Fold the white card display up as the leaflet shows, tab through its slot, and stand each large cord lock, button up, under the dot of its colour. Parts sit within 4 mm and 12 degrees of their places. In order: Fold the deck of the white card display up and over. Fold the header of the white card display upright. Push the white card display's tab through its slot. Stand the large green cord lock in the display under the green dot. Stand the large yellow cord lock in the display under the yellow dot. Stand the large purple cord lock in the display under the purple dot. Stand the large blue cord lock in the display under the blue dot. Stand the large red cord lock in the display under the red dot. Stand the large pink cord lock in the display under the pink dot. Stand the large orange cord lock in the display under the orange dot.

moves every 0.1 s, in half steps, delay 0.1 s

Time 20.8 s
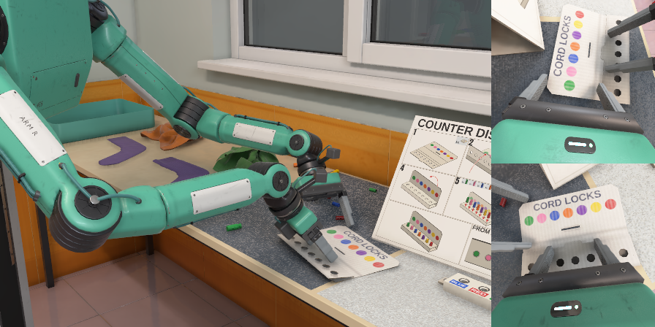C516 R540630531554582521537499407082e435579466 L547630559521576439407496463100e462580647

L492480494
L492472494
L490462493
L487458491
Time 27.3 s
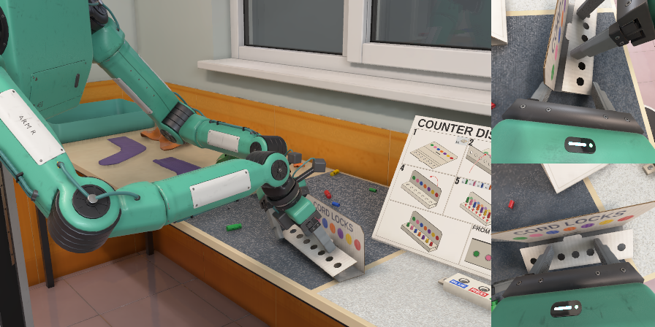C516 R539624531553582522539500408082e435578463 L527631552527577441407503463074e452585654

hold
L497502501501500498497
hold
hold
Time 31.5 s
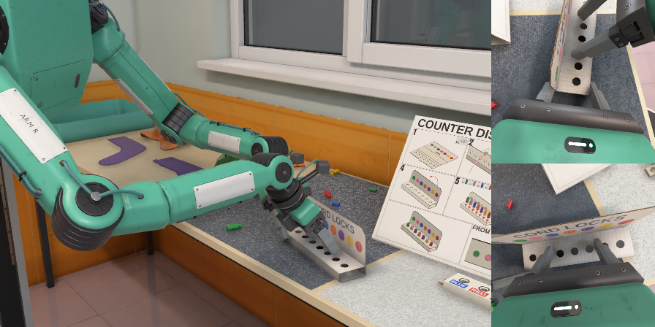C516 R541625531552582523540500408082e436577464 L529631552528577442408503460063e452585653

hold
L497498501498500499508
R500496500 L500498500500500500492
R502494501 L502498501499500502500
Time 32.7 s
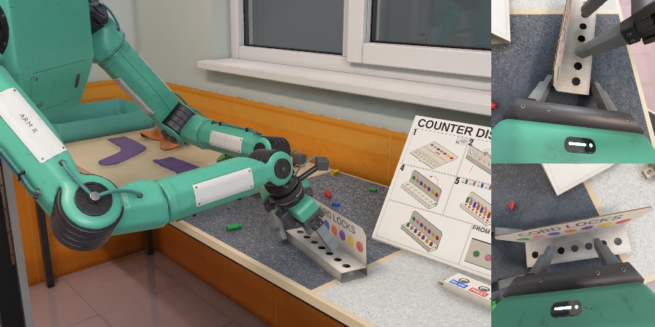C516 R540623531552582523540500408082e436577463 L530631552527577442408502460080e453585652

hold
hold
L497498501
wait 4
R483480493 L490486515
R466464489 L483472532
R453460494494500508500 L478466543
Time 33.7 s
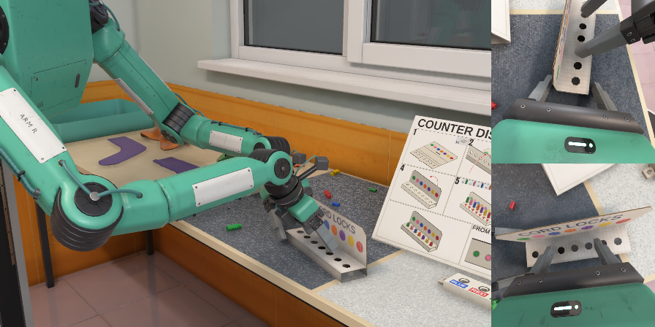C516 R539622530552582523540500408082e436577462 L529631553527577441408502460080e452585654

R449470514491500520491 L476468542
R445486547484500537500 L471470548e485480553
R437500581477500555479 L461470556
R430500602473500559500 L447470570502500501500
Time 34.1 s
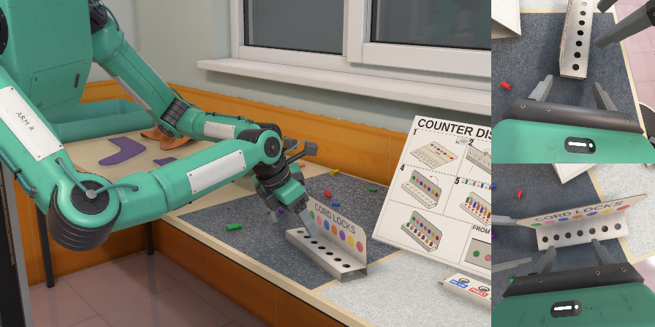C516 R529616533540590518540500408073e438575462 L524624562527577442408502460080e449582664

R427498605473500557497 L437468578
R427498603474500555500 L429466582502500501500
R425496601476500556500e554450640 L427464581501500503500
R427496595475498558500e551428637 L430466580501498503500
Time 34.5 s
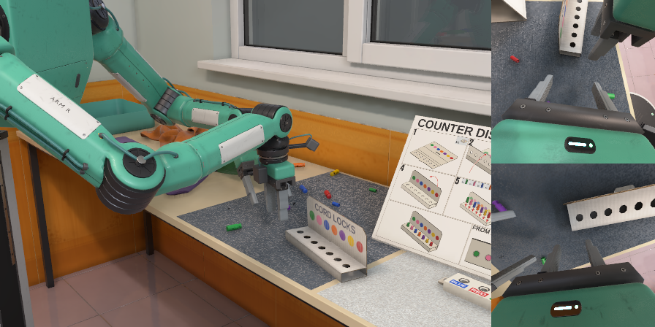C516 R515617554501600500540500408050e451569487 L512617578527577442408502460080e439576681

R436498582476500556500e543418639 L432466582
R452516555482500541500e522440612 L430468580502500501500
R469534524490502522500e504474571 L433468575502500501500
R482548502496500509500e493498539 L445472559502500501500
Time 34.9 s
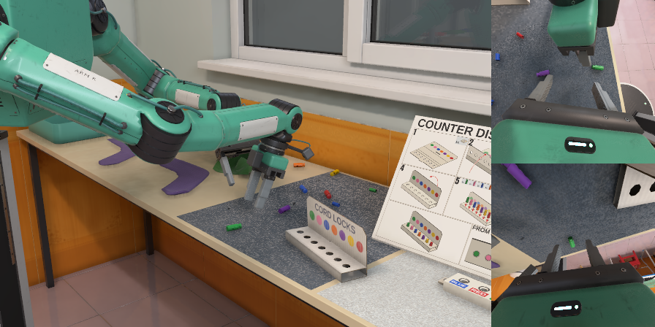C516 R503618572464592484540500408050e459555513 L499611596526578443409501459080e428561699

R489546495e491508523 L462478542502500501500
R493530495e494506513 L480490522
hold
hold
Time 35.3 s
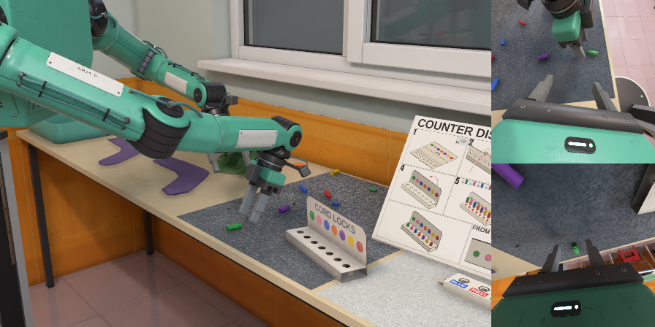C516 R500627572460590482540500408050e458556517 L490606605526579444409501459080e422547709

hold
L497498498
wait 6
R497498498
hold
hold
hold
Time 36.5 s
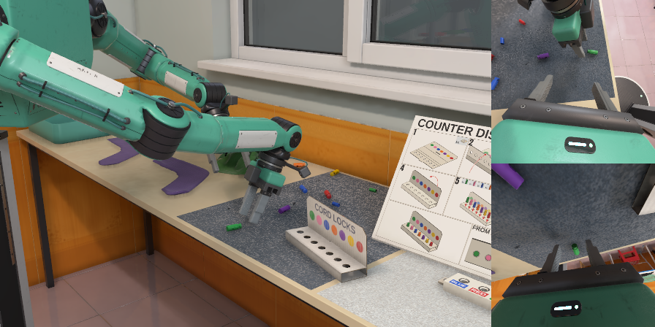C516 R500627572460590482540500409050e458556517 L490606606526579444409500459080e422547709

R495498497500500500493
R492500494
R490504493500498500489
R488506492500496500500
R488506492500496500494
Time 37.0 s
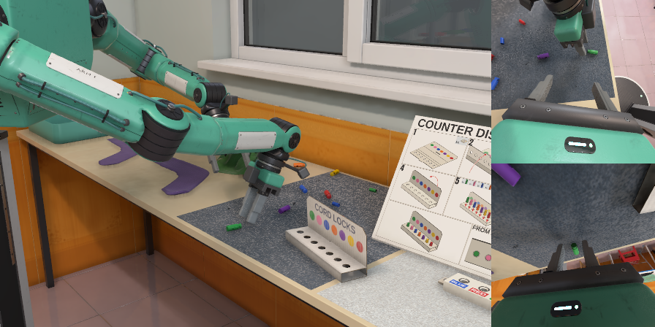C516 R500627571460590482541500409035e458557516 L490606606526579444409500459080e422547709

R488504492500496500500
R490504493
R489504495502498501500
R489504495502498501500
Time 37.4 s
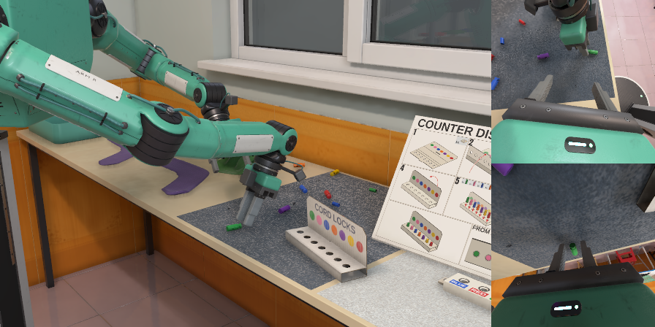C516 R498629570461590481543500410029e458558514 L490606606526579444409500459080e422547709

R489502495
R489502495
R489504495
R491504496
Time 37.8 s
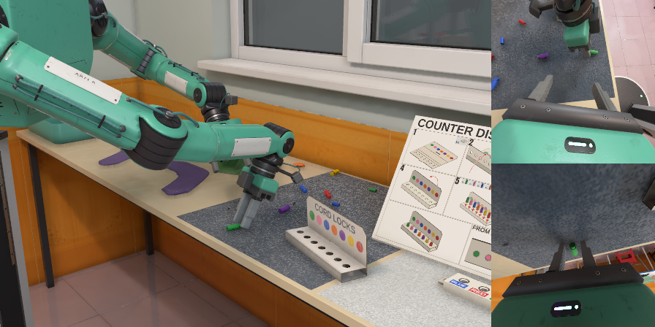C516 R496630569460590481544500410029e457560512 L490606606526579444409500459080e422547709

R491502496
R491502496
R489504495
R489504495
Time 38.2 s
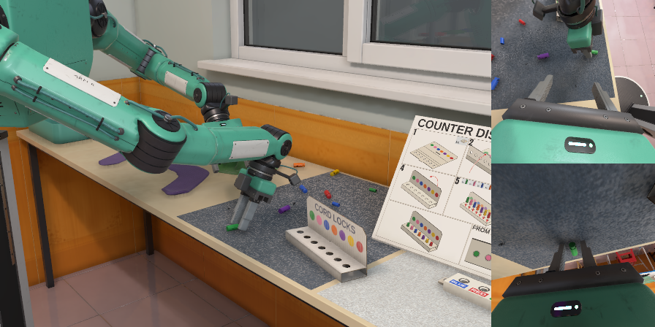C516 R494631569460590481544500410029e457561510 L490606606526579444409500459080e422547709

R498498499
hold
hold
hold
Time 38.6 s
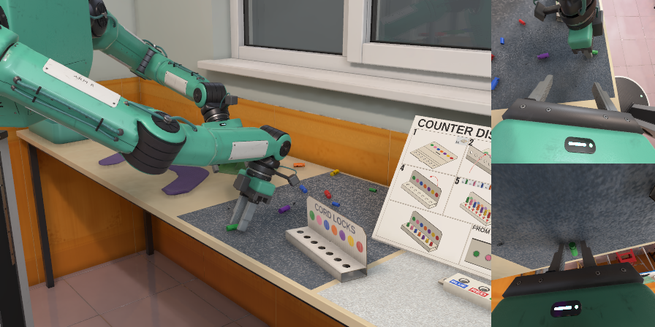C516 R494631569460590481544500410029e457561510 L490606606526579444409500459080e422547709

hold
hold
R497498498500500500480
hold
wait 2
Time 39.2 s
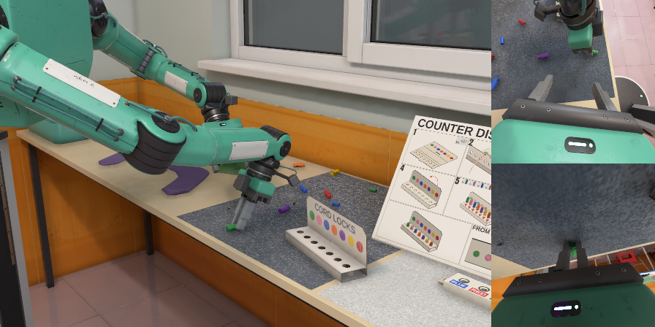C516 R494631569460590481544500410013e456561510 L490606606526579444409500459080e422547709

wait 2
R502470501
R506446502502500497500e518474488
R514438497508498488500e525466461
R520450492515498479500e519476438
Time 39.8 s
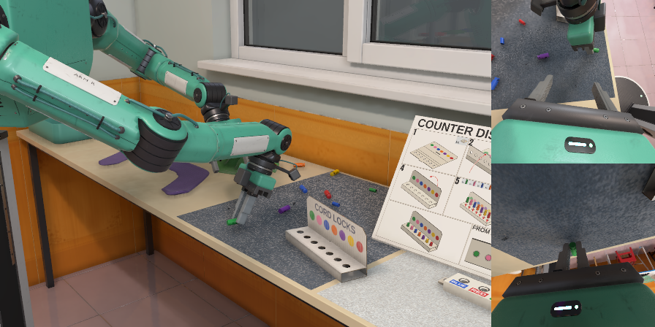C516 R495626569461590481544500410013e458559508 L490606606526579444409500459080e422546709

R529470483527498465500
R536486476536496455500
R542492468539496447500
R544490467539494444500
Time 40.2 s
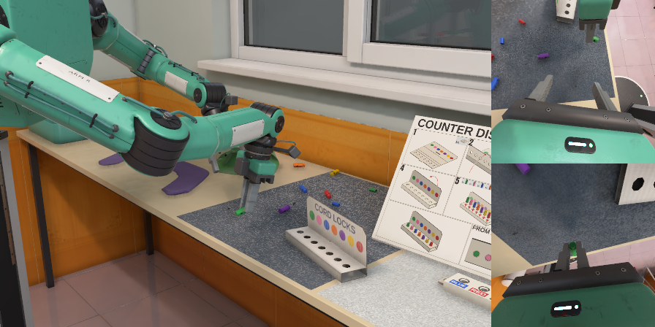C516 R501619566483599496547504412013e459557490 L490606606525579444409500459080e422547709

R546488466539494444500
R548486463537496443500
R550482459537496443500
R547482460535496442500
